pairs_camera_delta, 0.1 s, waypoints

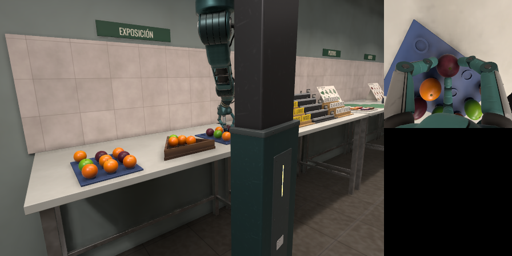R 235 -8 1423, 20 92 35, 65 14 -75, 48, tips 0 -33 151, 27 16 151, -28 16 152. Base. Camera 323, -4 -98 -19

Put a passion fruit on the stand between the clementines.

position x=+0 y=+2 z=+0 rotation rx=+0.1 ry=+0.3 rz=+0.1 grip=+1 thumb thumb_x=+0 thumb_y=-2 thumb_z=+1 index index_x=+1 index_y=+1 index_z=+1 middle middle_x=-1 middle_y=+0 middle_z=+1 | base forward=+0 left=+0 turn_left=+0.0
